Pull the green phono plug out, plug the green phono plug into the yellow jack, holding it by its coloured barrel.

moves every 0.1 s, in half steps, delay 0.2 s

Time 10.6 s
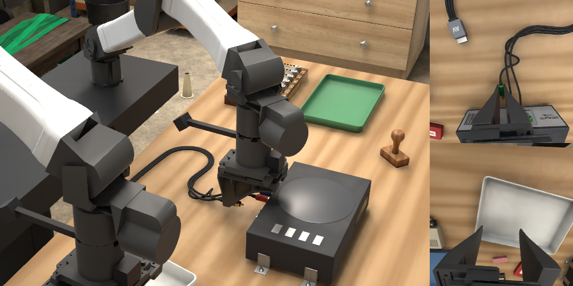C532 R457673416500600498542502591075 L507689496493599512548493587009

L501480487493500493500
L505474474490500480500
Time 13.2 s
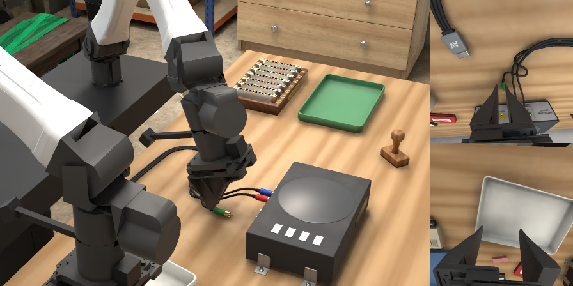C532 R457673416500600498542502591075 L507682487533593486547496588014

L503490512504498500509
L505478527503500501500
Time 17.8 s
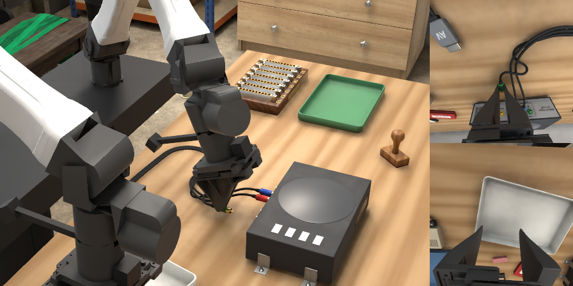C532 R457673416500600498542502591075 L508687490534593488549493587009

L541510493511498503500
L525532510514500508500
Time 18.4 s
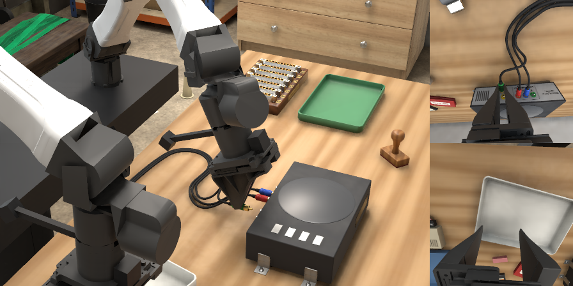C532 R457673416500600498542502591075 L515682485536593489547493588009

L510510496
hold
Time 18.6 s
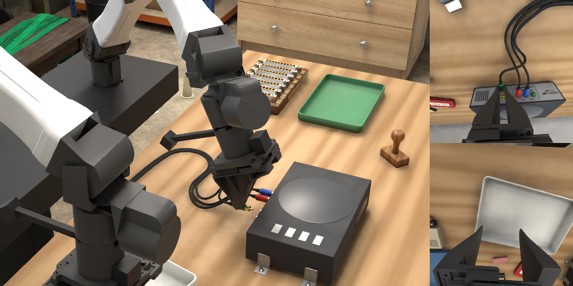C532 R457673416500600498542502591075 L515682485536593489547493588009

L505516504504502507500
hold
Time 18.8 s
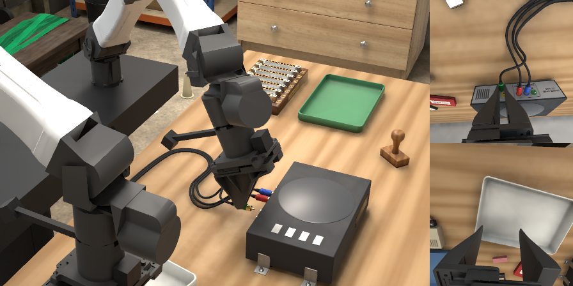C532 R457673416500600498542502591075 L516681484536593488547493588009

L503512505
hold
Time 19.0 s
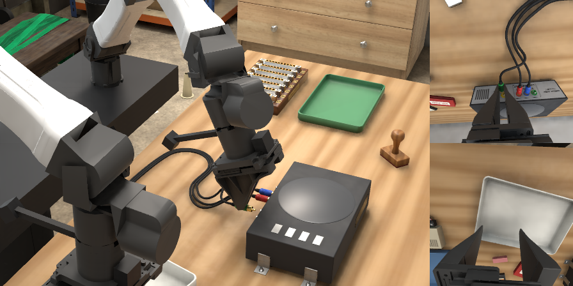C532 R457673416500600498542502591075 L516682484535593489547493588009

hold
L507512500
L509514499
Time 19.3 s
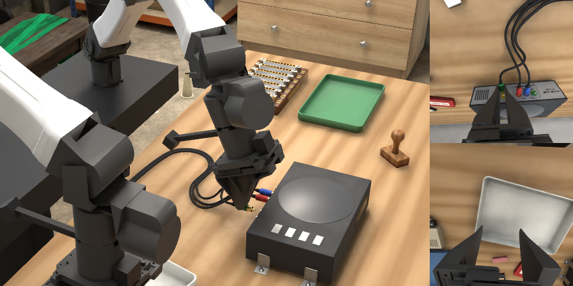C532 R457673416500600498542502591075 L516682484535593489547493588009

L513514499
hold
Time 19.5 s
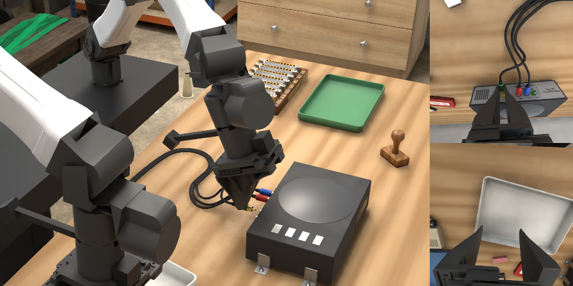C532 R457673416500600498542502591075 L516681484535593489547493588009

L511514503
L510514501
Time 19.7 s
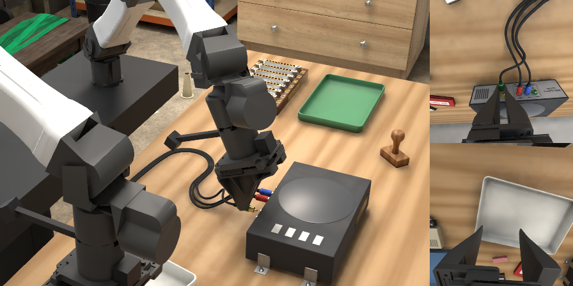C532 R457673416500600498542502591075 L517682483535593489547493588009

L510514501
L509514504
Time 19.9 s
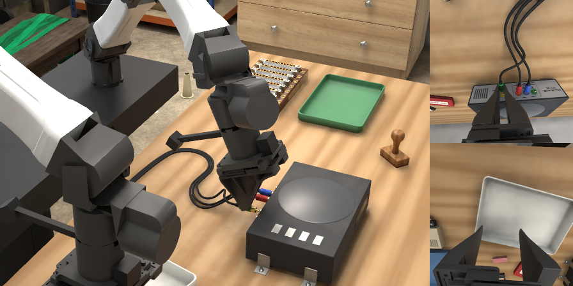C532 R457673416500600498542502591075 L518682483535593489547493588009

L510512505
L514510503499502503500
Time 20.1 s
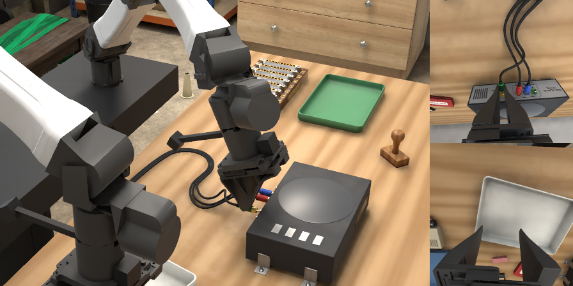C532 R457673416500600498542502591075 L518682483535593489547493588009

L526504493497500499500
L538500486494500494500
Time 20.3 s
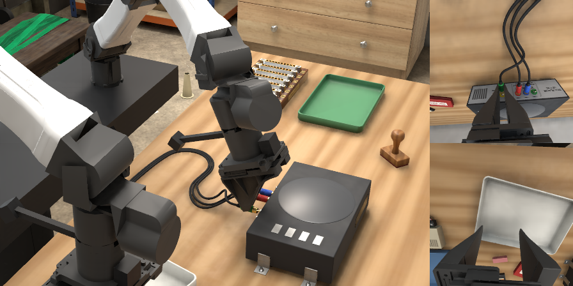C532 R457673416500600498542502591075 L518682484534593489547493588009

L540498482493498493500
hold
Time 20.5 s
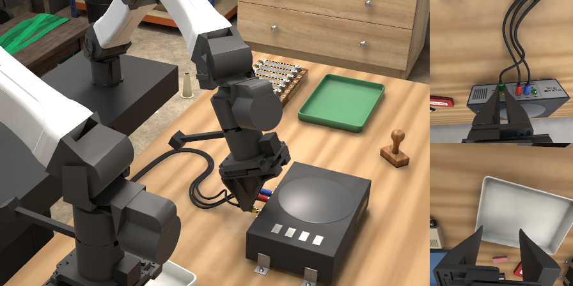C532 R457673416500600498542502591075 L519682483534593489548493588009

hold
L557480471487496482500
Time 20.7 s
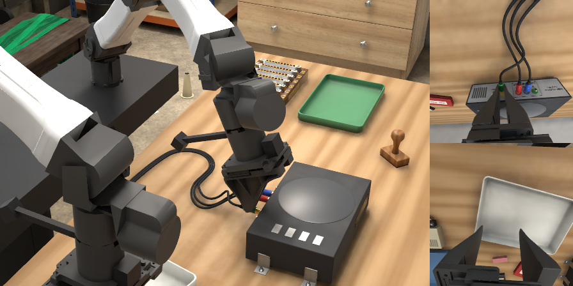C532 R457673416500600498542502591075 L520682483534593488548494588009

L585462454478492472500
L611440440467488462500
L637420429458484451500
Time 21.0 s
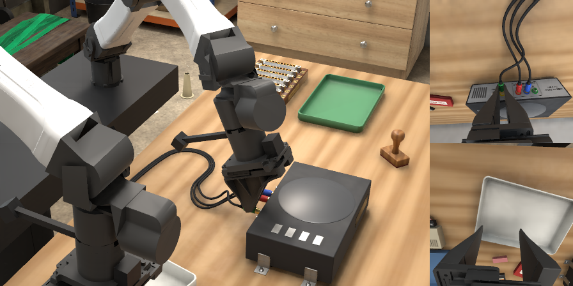C532 R457673416500600498542502591075 L520682483534593488548494588009

L659400419451480441500
L683382412443478432500
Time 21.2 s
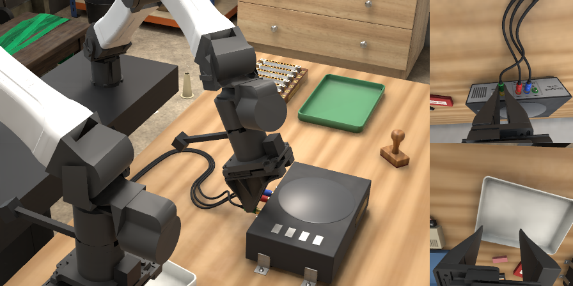C532 R457673416500600498542502591075 L520682482534593488547494588009

L705362405435474423500
L728342400430470414500
L750318394422464405500
L771294390414460396500
L790272390408456387500
L803256389403452382500
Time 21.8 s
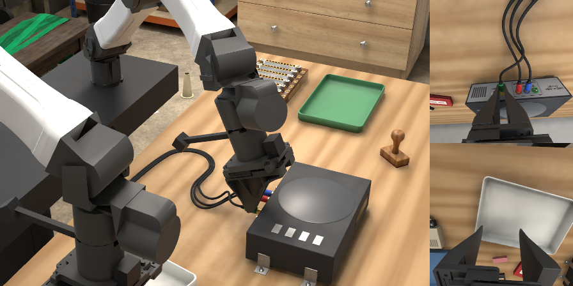C532 R457673416500600498542502591075 L522682481535593488546494588009

L783274391409456389500
L757298394418462398500
L728322400427468409500
L699346407434472421500
L670368413443476432500
L642388421452482443500
L613406432460486452500
L584424443469488462500
L557438455479492473500
L528452469487496482500
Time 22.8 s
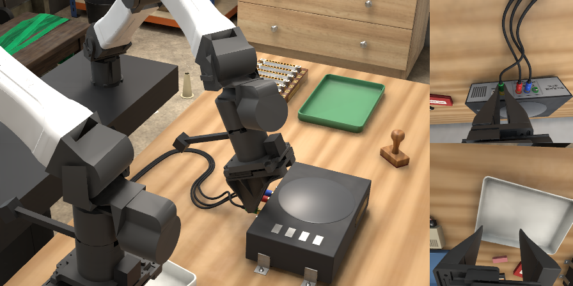C532 R457673416500600498542502591075 L521682482535593488547494588009

L498464485496498493500
L476474496503502501500
L490480495
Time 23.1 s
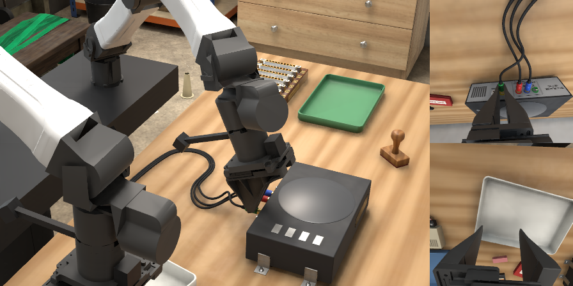C532 R457673416500600498542502591075 L520682482534593488547494588009

L508484490498500497500
L513484490
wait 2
L531478481491498489500
L549472469485496483500
L567464460481494477500
L585454451475494471500
L610432438466490460500
L638410426454486449500
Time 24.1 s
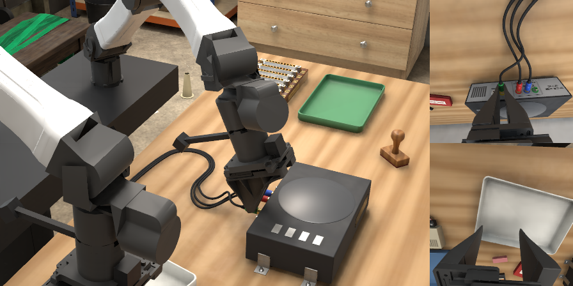C532 R457673416500600498542502591075 L521682482534593489547493588009

L662390415447482439500
L684370406439478429500
L708348398431474420500
L729330395426470412500
L750306391418466403500
L771284387412462392500
L792260386404458383500
L803244384399454379500
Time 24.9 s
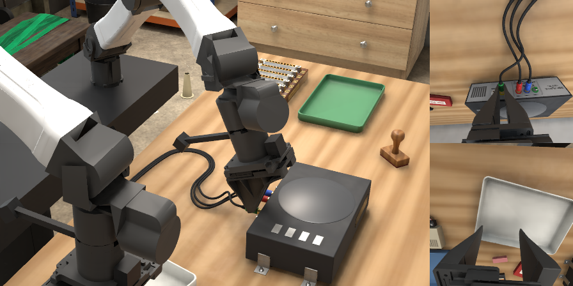C532 R457673416500600498542502591075 L522682481535593488546494589009

L780260389406458387500
L750286394415464398500
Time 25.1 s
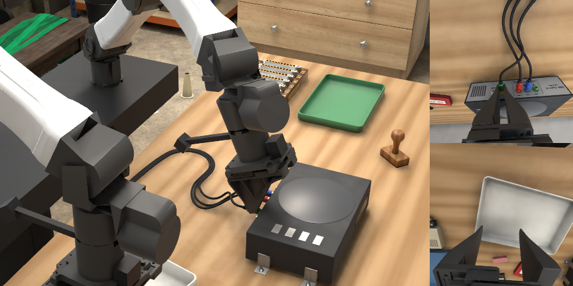C532 R457673416500600498542502591075 L523682481536592487546494589009

L721312400425468410500
L693338405434474421500
L664360412442478430500
L634384421451482441500
L606404432460486452500
L577422442469490462500
L548438456479494473500
L519452469488498484500
L489466486497500495500
L466476498502502503500
L480482498
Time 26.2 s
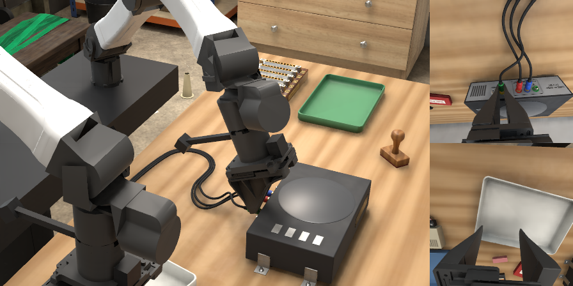C532 R457673416500600498542502591075 L521682481535593488547493588009

L497486492500500500500
L502486492499500498500
L502486492
L502486492
hold
L502486492499500498512
hold
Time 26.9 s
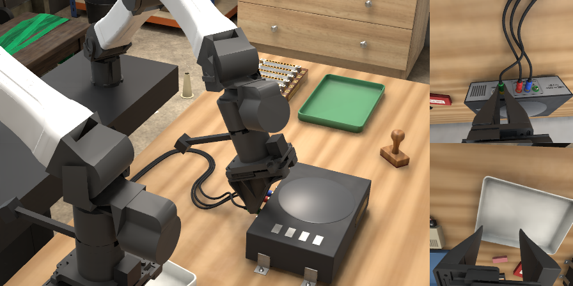C532 R457673416500600498542502591075 L521682481535593489547493588009

hold
L498496497500500500500
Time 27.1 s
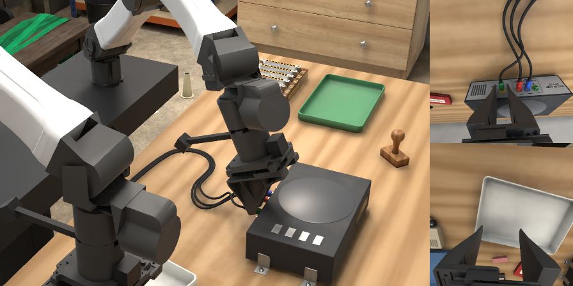C532 R457673416500600498542502591075 L521681481535593488547493588021

L497492499
L495470496498498497500
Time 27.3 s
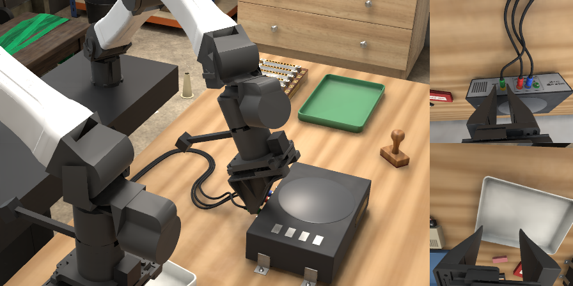C532 R457673416500600498542502591075 L521680480536593487547494588021

L494444494494498494500
L490424495493498493500
L486404497493498493520
L479380501
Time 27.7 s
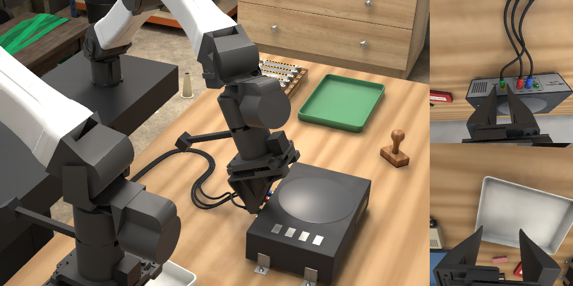C532 R457673416500600498542502591075 L521680481535593488547494588021

L473364510493498493540
L461364524499498494534
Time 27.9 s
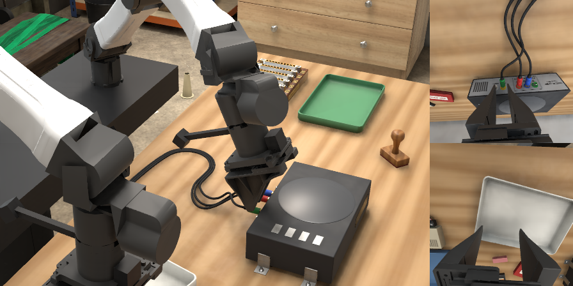C532 R457673416500600498542502591075 L520678481535593488547494588035

L449376539502498496500
L450396541
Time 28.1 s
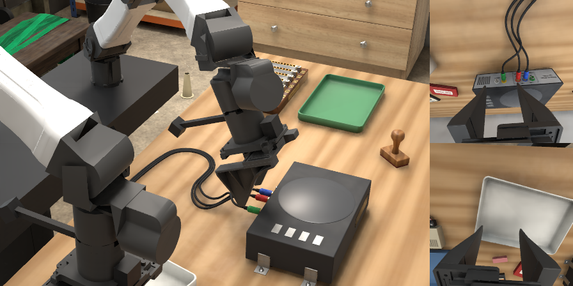C532 R457673416500600498542502591075 L518671481536592487547494588073

L456422535506496499500
L469446529
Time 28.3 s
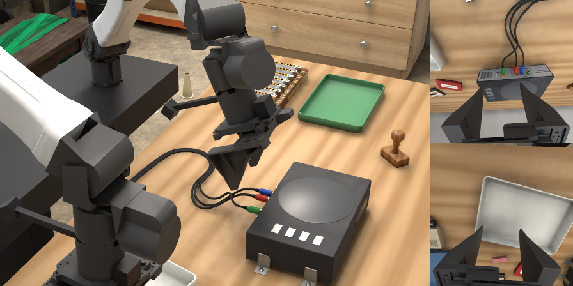C532 R457673416500600498542502591075 L515664483537592486547494588075

hold
L488476519504496500500
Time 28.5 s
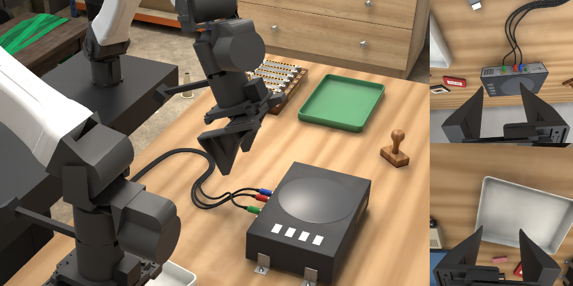C532 R457673416500600498542502591075 L512659484537592486548494588075

hold
hold
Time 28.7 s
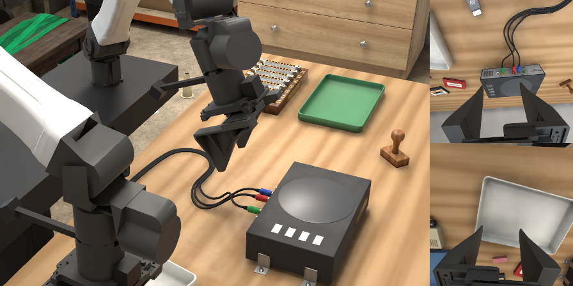C532 R457673416500600498542502591075 L511659486536593489547493588075

hold
hold
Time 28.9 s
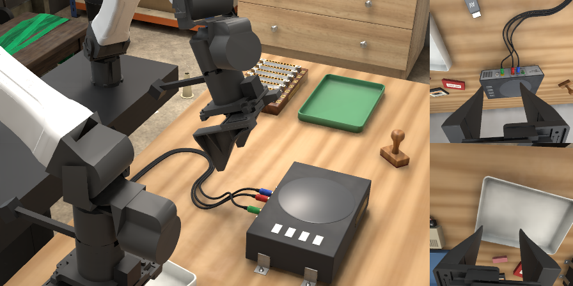C532 R457673416500600498542502591075 L511659486536593489547492588075

hold
hold
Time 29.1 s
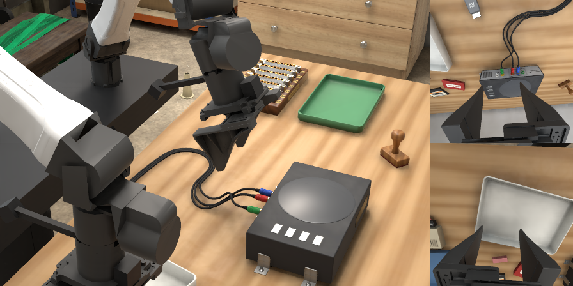C532 R457673416500600498542502591075 L511659486536593489547492588075

hold
hold
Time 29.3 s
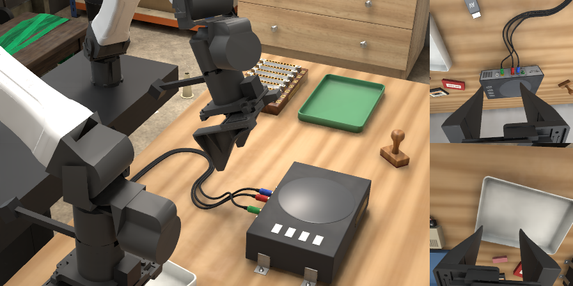C532 R457673416500600498542502591075 L511659486536593489547492588075

hold
hold
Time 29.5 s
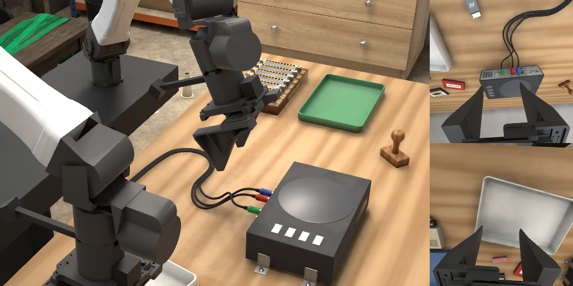C532 R457673416500600498542502591075 L511659486536593489547492588075

done
